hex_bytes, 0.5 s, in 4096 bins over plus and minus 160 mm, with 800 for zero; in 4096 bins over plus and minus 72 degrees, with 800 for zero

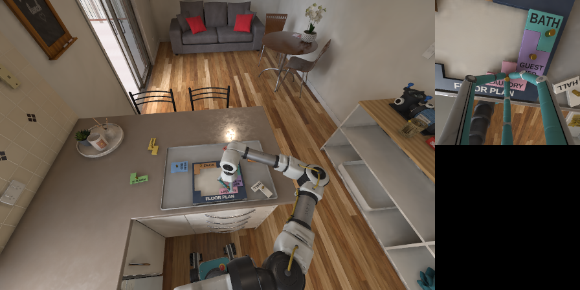R 60 918 385, 2 100 1, 97 -2 -25, 9, tips 0 -11 200, 9 5 200, -10 5 199. Base. Camera 959, 0 80 60, 100 0 0

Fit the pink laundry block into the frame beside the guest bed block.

80C804738800800800DD580076F80687984781178984E812800800800
